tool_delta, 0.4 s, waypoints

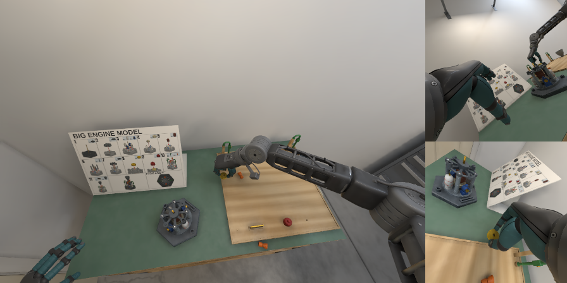R 45 617 312, 0 100 0, -98 0 20, 14, tips 16 25 124, 15 64 125, 6 44 63, -10 42 56. L -390 572 16, 34 64 68, -27 76 -58, 96, tips 15 12 123, 21 -106 124, 4 -106 125, -13 -107 122. Base. Camera 722, 0 78 62, 100 0 0

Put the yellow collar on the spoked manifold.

R581562467500501510486t501514497i502486496m500500500r500500500 L500500500 B500500500
